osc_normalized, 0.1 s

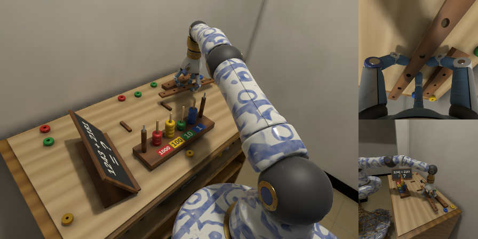R 606 -366 45, 3 4 -100, 99 -13 3, 36, tips 0 -28 133, 21 13 132, -20 13 132. Base. Camera 75 305 570, 49 -59 -64, -71 -70 10

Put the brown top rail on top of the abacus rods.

[0.000, 0.000, 0.000, 0.000, 0.000, 0.000, 0.52, 0.000, 0.000, 0.000, 0.000, 0.000, 0.000, 0.000, 0.000, 0.000, 0.000, 0.000, 0.000]
